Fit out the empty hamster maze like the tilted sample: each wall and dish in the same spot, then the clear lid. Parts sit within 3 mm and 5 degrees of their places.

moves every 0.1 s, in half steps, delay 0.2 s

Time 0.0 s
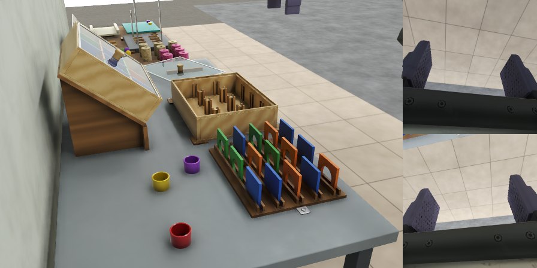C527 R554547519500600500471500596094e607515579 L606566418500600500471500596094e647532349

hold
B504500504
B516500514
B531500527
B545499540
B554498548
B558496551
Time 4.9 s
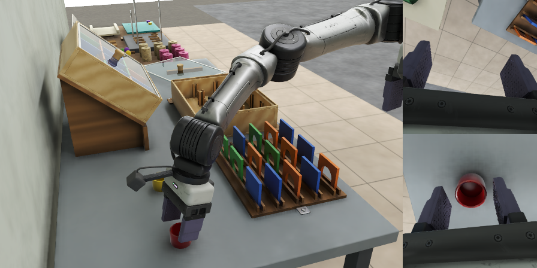C527 R486627390478597486448500585058e542562461 L584566383500600500448500585094e641532327

R498500501500500500460
R500500500500500500460
R502500499500500500490
R502500499500500500490
R500500500500500500490
hold
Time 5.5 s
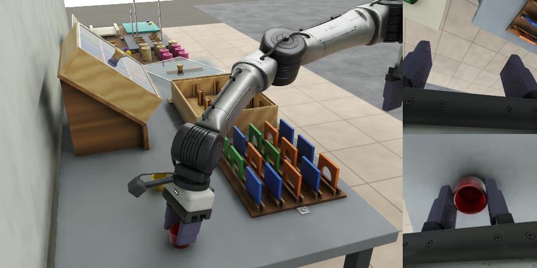C527 R486629390478596486448500585041e542563461 L583566383500600500448500585094e641532327

hold
R500468500
R500434500e488448511
R498398505e482428521
R500388516502496499500e480424535
R504416554502488499500
R511460596502480499500
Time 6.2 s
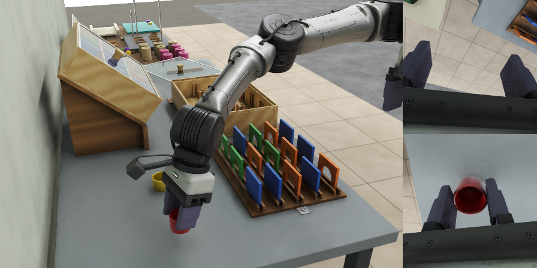C527 R486613391478596486448500585041e539549466 L583565383500600500448500585094e641531326

R512482623499476498500
R511496630499472498500e472470647
R513502629499472498500
R514502631502472499500
R514502631502472499500
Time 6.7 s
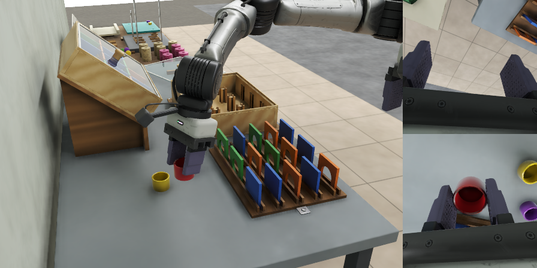C527 R488604418480596482432500573041e530539502 L583566383500600500448500585094e641532327

R512502632502472499500
R512504632501472497500e522504626
R511504630501472497500e531506622
R513502629500472500500e538512618
R512502632500472500500e546518616
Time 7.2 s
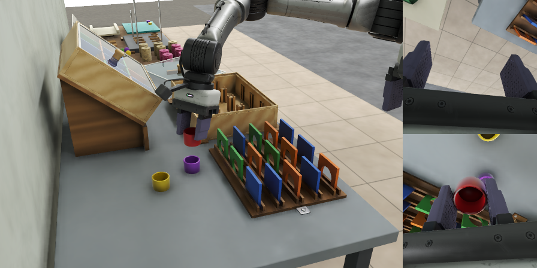C527 R492604452486597478416500554041e535539536 L583566383500600500448500585094e641532327

R512502632500472500500e550520607
R513502629502472499500
R513502629502472499500
R513502629500474500500
R514502631499474498500
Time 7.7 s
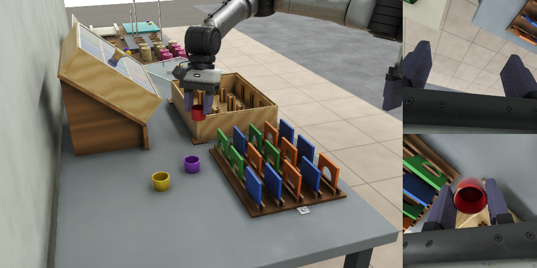C527 R495604487492597475405500530041e549545565 L583566383500600500448500585094e641531326

R513500629502472499500
R510500629502472499500
R510500629500472500500
R513502629500472500500e560526545
R514502631500474500500e558528537
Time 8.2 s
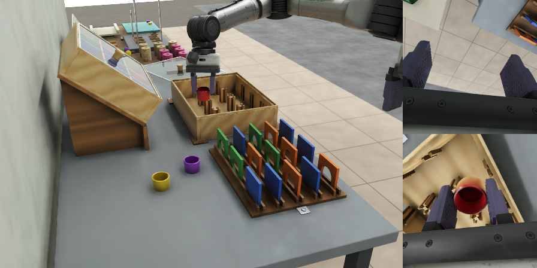C527 R499604521499597474400500505041e567552583 L583566383500600500448500585094e641531326

R511500630500474500500e550526530
R512500628500472500500e542522523
R511516621503474501500
R508536609503478501500
R506552570502486499500
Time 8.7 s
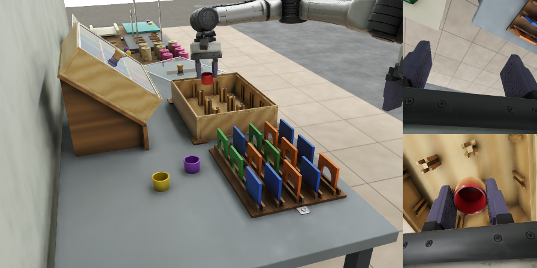C527 R502605556505596473402500480041e579558590 L583566383500600500448500585094e641532327

R502558529
R499542503501498502500
hold
hold
hold
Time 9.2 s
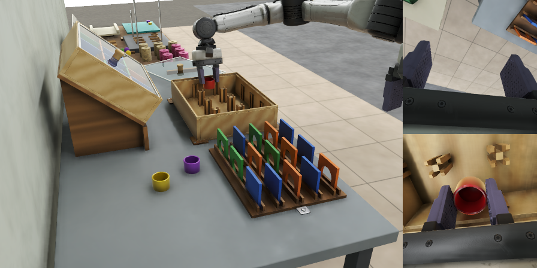C527 R504616568507596475404500472041e580558591 L583566383500600500448500585094e641532327

hold
R497522499
R497542499
R498548501
R500542500500500500510
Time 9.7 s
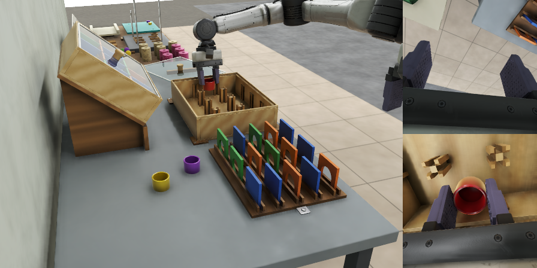C527 R503618568507597475404499472041e580558591 L583566383500600500448500585094e641532327

R500530500500500500507
R500516500
hold
hold
hold
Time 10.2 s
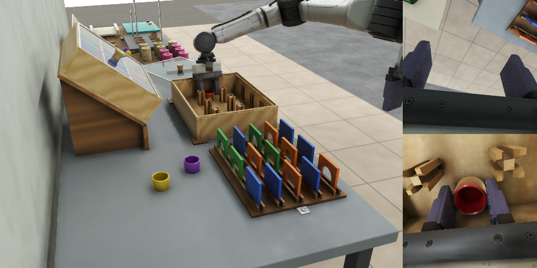C527 R503627568507597475404500472048e577557589 L583566383500600500448500585094e641532327

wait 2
R500470500
R498438496502504499500
R496416484505516502500
R495412464510528502510
R491442428510528502500
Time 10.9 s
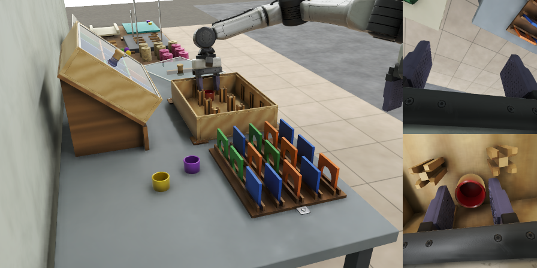C527 R503621568507597475404500473048e579558590 L583566383500600500448500585094e641532327

R488478393507524501500
R487498375507522501500
R487500375507522501500
R487500375506522499500
R487500378506522499500
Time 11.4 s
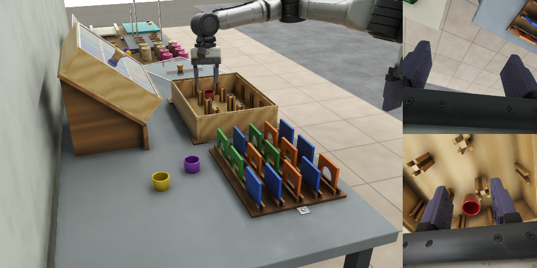C527 R500609544500599483400499498058e572554586 L583566383500600500448500585094e641532327

R487500378506520499500
R488500377506520499500e428472434 Le500500500
R488500377506522499500e428468425
R487498378506522499500
R489502379508522498500
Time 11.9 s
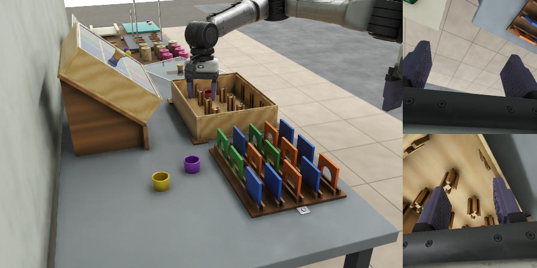C527 R497609511498599490401500517058e553548570 L583566383500600500448500585094e641532327

R488500377508522498500
R488500377505520497500e443478394
R488502377505520497500e449482389
R489508381506520499500e456490383
R492518388505520497500e463506388
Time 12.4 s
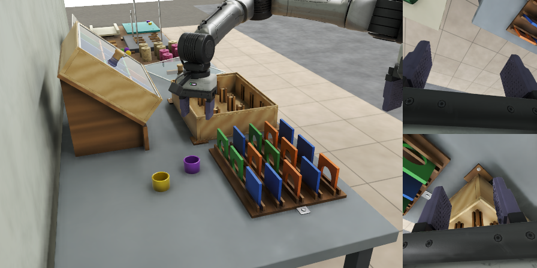C527 R493609478499600496407500536058e536543543 L583566383500600500448500585094e641532327

R493536424504514498500e478516421
R497548465
R499536494
hold
R498500501
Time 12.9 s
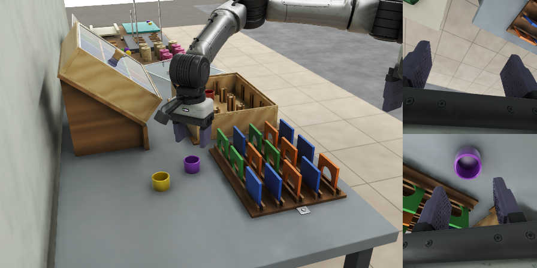C527 R492617458501600500412500547058e531546524 L583566383500600500448500585094e641532327

hold
R501506502
R501530502
R502552499500502500460
R502554499500502500460
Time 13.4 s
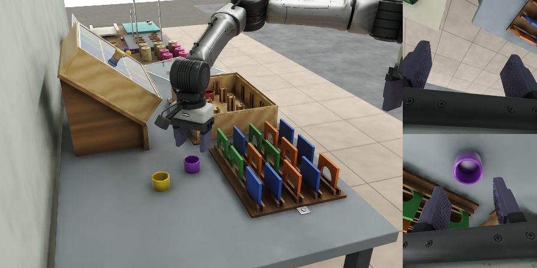C527 R492618458500600500412500547058e531547524 L583566383500600500448500585094e641532327

R500540500500500500460
R498520501500500500460
R500506500500500500460
R500502500500500500490
R501502502500500500490
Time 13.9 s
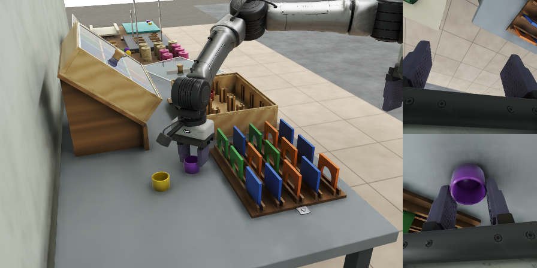C527 R492628458500600500412500548041e530552523 L583566383500600500448500585094e641532327

R501502502500500500490
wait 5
R500472500e501480502
R501438502e503462510
R499400503
R500390513
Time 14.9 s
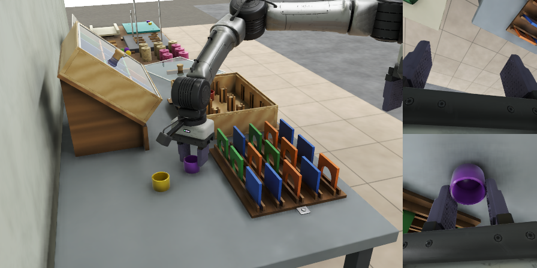C527 R492627458500600500412500548040e530550523 L583566383500600500448500585094e641532327

R511412551
R521452593
R526482620e539494611
R527496626e545504610
R526500625e554510609
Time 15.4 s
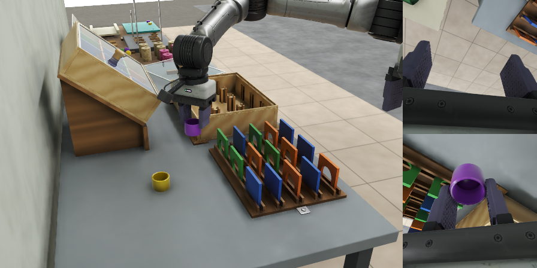C527 R494604471500600500412500548040e537541543 L583566383500600500448500585094e641532327

R525504623
R524520617
R521538602
R514554560
R504556520
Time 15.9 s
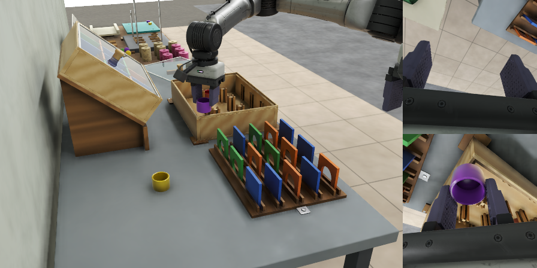C527 R501607503500600500412500548040e552546568 L583566383500600500448500585094e641532327

R500536500
R499512498
hold
hold
R500500500
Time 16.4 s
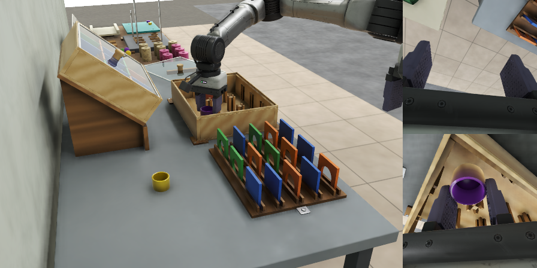C527 R502616508500600500412500548040e553549569 L583566383500600500448500585094e641532327

hold
R500512500
R499534498
R498546496
R499546498
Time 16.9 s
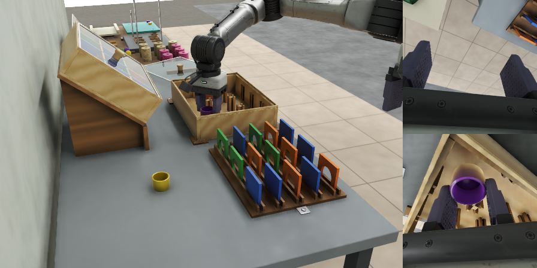C527 R502618509500600500412500548040e552549569 L583566383500600500448500585094e641532327

R500536500500500500510
R500522500500500500507e496496493
hold
R498502501
hold
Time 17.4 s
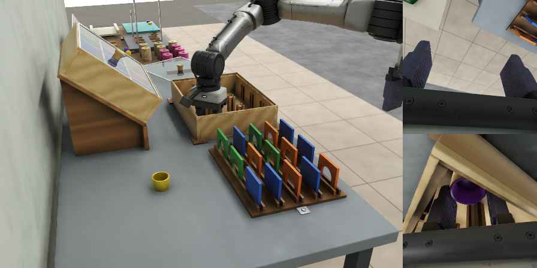C527 R502627508501600500412500548050e550550566 L583566383500600500448500585094e641532327

hold
hold
hold
hold
R500470500
R499436498
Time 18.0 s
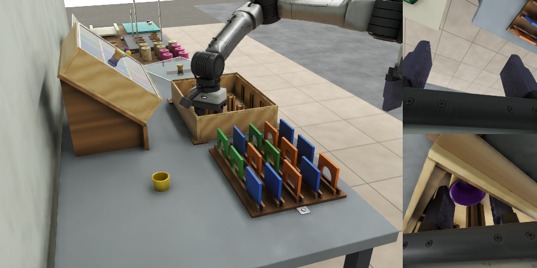C527 R502627508501600500412500548047e550550567 L583566383500600500448500585094e641532327

R494406489
R490396473500500500510
R474422439
R461460405e442468418
R452486385e434468394
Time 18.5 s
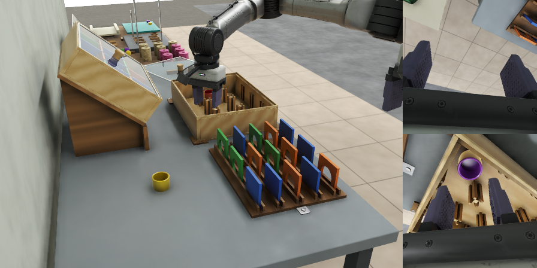C527 R501607505500600500412500548047e551547568 L583566383500600500448500585094e641532327

R449494380
R451500383
R453502382
R452502381
R450502382e470506368
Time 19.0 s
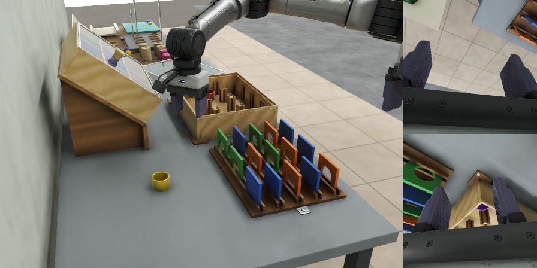C527 R487604472501600500412501548057e534541535 L583566383500600500448500585094e641532327

R451502383e482506365
R453506387
R455526395
R461548410
R477562444
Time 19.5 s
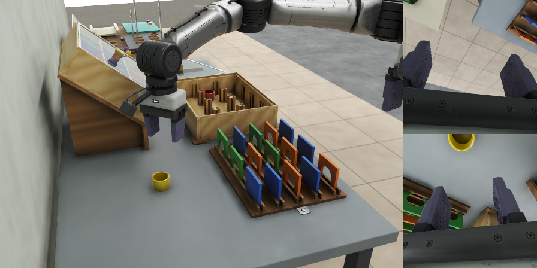C527 R475605444501600500412501548057e530543507 L583566383500600500448500585094e641532327

R491562480
R496542502
hold
R498500501499500503500
hold
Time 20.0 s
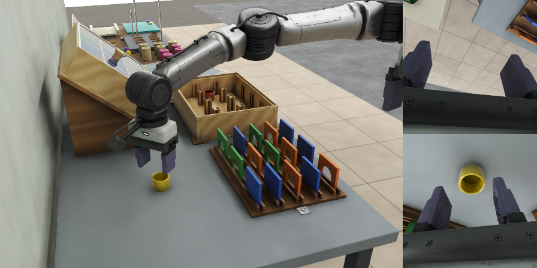C527 R471617434501600500412501548057e532555486 L583566383500600500448500585094e641532327

hold
hold
hold
R500530500
R502556499502498499460
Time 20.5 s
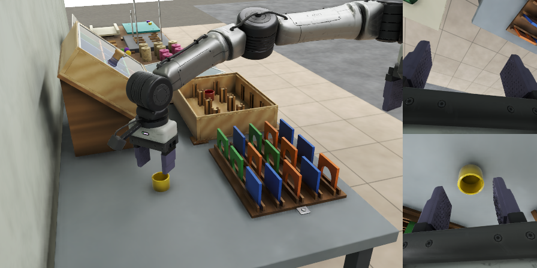C527 R471617434500600500412500548057e531555487 L583566383500600500448500585094e641532327

R504558500502498499460
R502540499500500500460
R498520501
hold
R500500500500500500460
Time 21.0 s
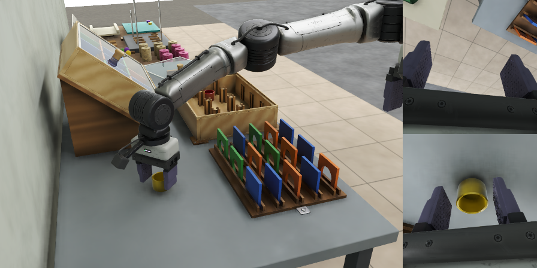C527 R471629434500600500412500548049e533562484 L583566383500600500448500585094e641532327

R500502500500500500460
hold
hold
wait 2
R500470500e497472506
R500436500
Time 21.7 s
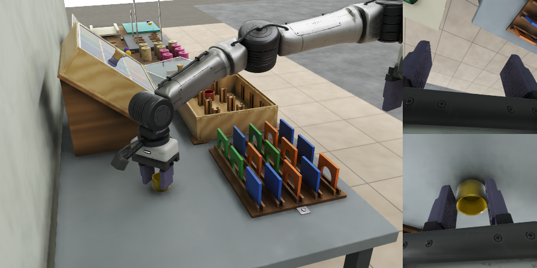C527 R471628434500600500412500548039e533562484 L583566383500600500448500585094e641532327

R499400503
R503392514
R516414551
R530450590e488446626
R540482617e498458644
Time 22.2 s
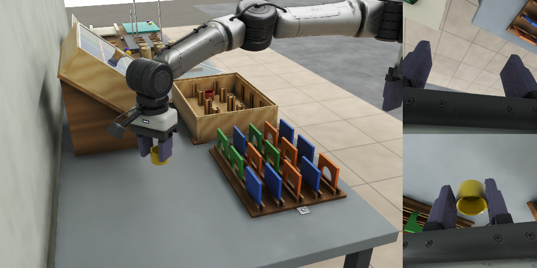C527 R472606438500600500412499547039e530547495 L583566383500600500448500585094e641532327

R545496621
R544502620
R544500620
R543500622
R543500622e544500620
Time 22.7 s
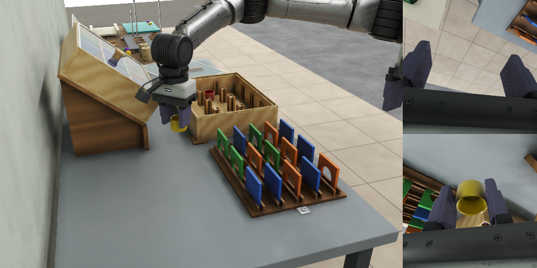C527 R484604469500600500412499547039e533541532 L583566383500600500448500585094e641532327

R543502622e550506614
R542502620e560510611
R543502622
R543502622
R542500620
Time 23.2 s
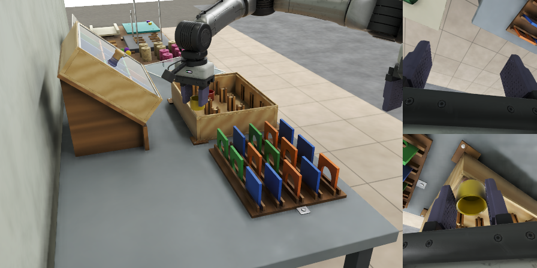C527 R495604501500600500412500548039e547543562 L583566383500600500448500585094e641532327

R542500620
R542500620
R542502620
R541500619
R541500619
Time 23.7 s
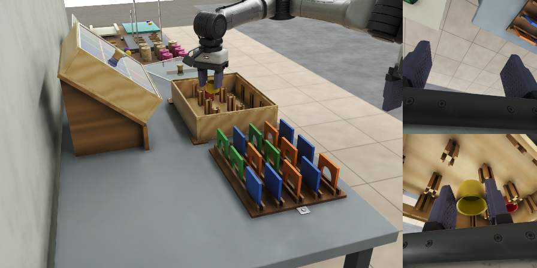C527 R506604533500600500412500548039e570554585 L583566383500600500448500585094e641532327

R541500619e588548541
R541504619e583546533
R539520611
R534538597
R522552558
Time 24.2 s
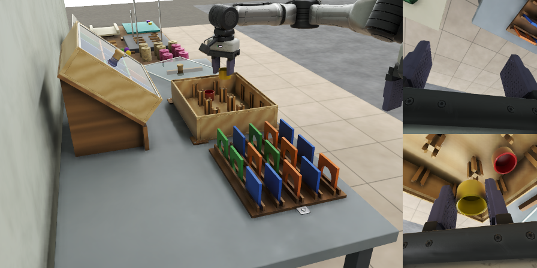C527 R518605565500600500412500548039e593565595 L583566383500600500448500585094e641532327

R507556521
R498538501e503504501
Re499510498
hold
hold
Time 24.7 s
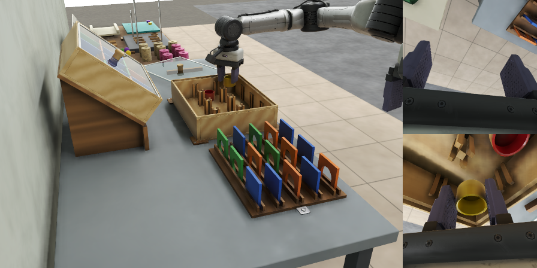C527 R520616572500600500412500548039e598567597 L583566383500600500448500585094e641532327

R503524501
R503544501
R502550499
R500542500500500500510
R500528500500500500508
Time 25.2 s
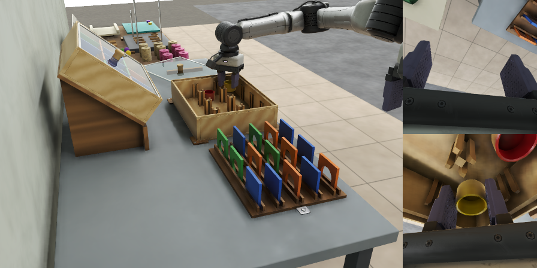C527 R521622572500600500412500548039e598567597 L583566383500600500448500585094e641532327

R500514500
hold
hold
hold
hold
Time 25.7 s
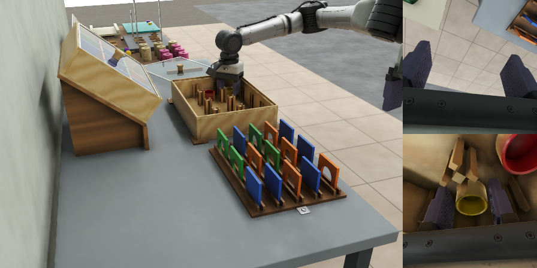C527 R521627572500600501412500548047e597567597 L583566383500600500448500585094e641532327

hold
R500468500500498500500
R500436496500494500500e508502502
R503414480500482500500e505502502
R510412456500472500476e497498499
R520442419500472500500e487492498
R529480389500476500500e477488494
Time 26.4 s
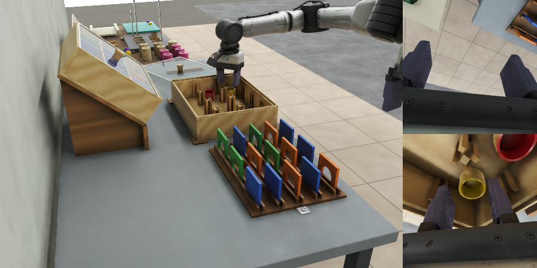C527 R521613569500600500408500540047e598567597 L583566383500600500448500585094e641532327

R534500373499478498500e463486490
R535502370499478498500e451482485
R533502371499478498500e439476480
R533500371497480499500e429466473
R533500371497480499500e419464464
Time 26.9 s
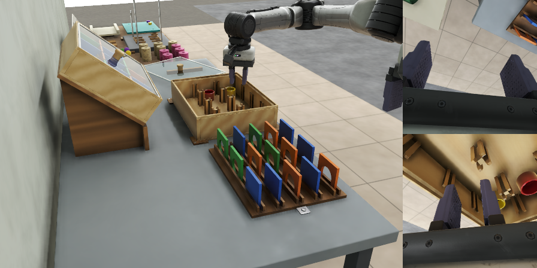C527 R528608543500600501402500521024e591564595 L583566383500600500448500585094e641532327

R533502371499480498500
R535500370499478498500
R536502372499478498500
R535502370497480499500
R533502371498480501500e398448389
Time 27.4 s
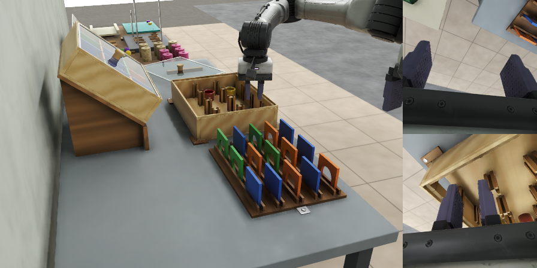C527 R537608506500600501400500500023e563551580 L583566383500600500448500585094e641532327

R533500371500480500500e404448379
R533498371499480498500e414456369
R535502370499478498500e425468361
R534504377499480498500e441476359
R528514403499486498500e459490390
